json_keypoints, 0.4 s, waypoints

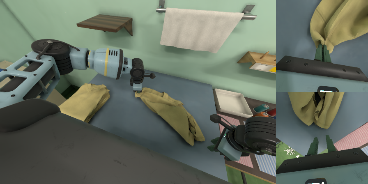R 356 -259 58, 4 0 -100, 89 -45 4, 26. L 547 156 37, 14 0 -99, -95 -28 -13, 3. Base. Head 20 52. Camera 179 26 519, 58 21 -78, 35 -94 0
{"right": {"points": [351.3, -259.1, 177.6, 335.6, -248.6, 56.8, 376.9, -269.6, 58.5]}, "left": {"points": [530.7, 156.7, 156.1, 535.9, 152.9, 35.7, 557.9, 159.4, 38.7]}, "base": [0.0, 0.0, 0.000], "head": [0.353, 0.900]}

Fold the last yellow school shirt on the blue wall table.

{"right": {"points": [349.6, -291.3, 225.6, 334.2, -280.6, 104.6, 378.3, -302.6, 107.1]}, "left": {"points": [529.8, 155.7, 155.5, 535.1, 152.2, 35.0, 558.6, 159.3, 38.4]}, "base": [0.0, 0.2, 0.000], "head": [0.351, 0.898]}
